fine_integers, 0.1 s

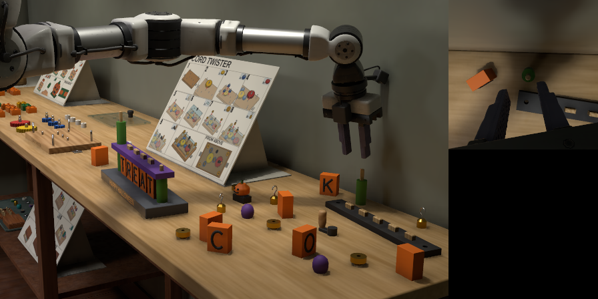R 937 -107 118, 24 6 -97, 24 -97 0, 35. Base. Camera 16 -1101 434, 51 83 -23, 86 -52 0
93726,-10675,11839,-30615,-3792,-3890,3455,0,0,0

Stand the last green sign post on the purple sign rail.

94183,-11269,10754,-30767,-2944,-4075,3455,6,18,-3
